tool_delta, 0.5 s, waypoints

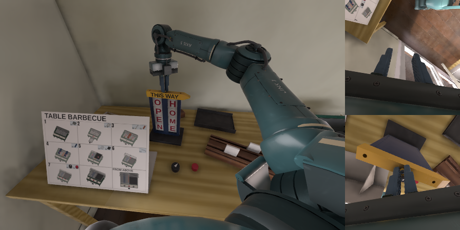R -37 226 509, 0 100 0, 90 0 43, 8. L -388 79 16, -1 100 1, 33 1 -94, 40. Base. Head -29 37. Camera 1291, 0 60 80, 100 0 0

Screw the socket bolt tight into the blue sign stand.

R497501500499500624492 L500501500 B500500500 E501500
